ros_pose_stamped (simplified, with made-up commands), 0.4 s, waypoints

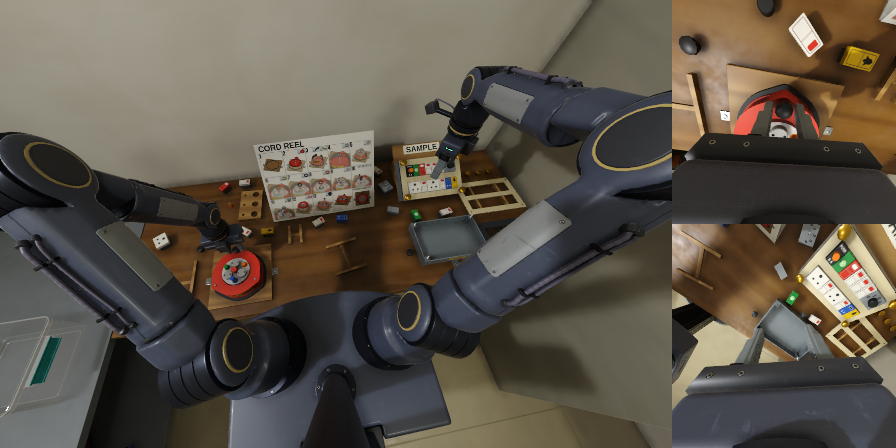R 442 -378 1115, 0 0 -100, 71 -71 0, 58. L 399 280 878, 0 0 -100, 9 -100 0, 31. Base. Camera 39 -11 1588, 49 -8 -87, -16 -99 0
right_pose: {position: {x: 0.4423, y: -0.3780, z: 1.1154}, orientation: {x: -0.924, y: -0.383, z: -0.002, w: 0.000}}
right_gripper: {position: 0.0584}
left_pose: {position: {x: 0.3994, y: 0.2803, z: 0.8777}, orientation: {x: -0.999, y: -0.044, z: -0.002, w: 0.000}}
left_gripper: {position: 0.0312}
base: {forward: 0.0000, left: 0.0000, turn_left: 0.000}

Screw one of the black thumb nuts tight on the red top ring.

right_pose: {position: {x: 0.4423, y: -0.3782, z: 1.1153}, orientation: {x: -0.924, y: -0.383, z: -0.002, w: 0.001}}
left_pose: {position: {x: 0.3992, y: 0.2797, z: 0.8776}, orientation: {x: -0.894, y: -0.449, z: -0.001, w: -0.001}}
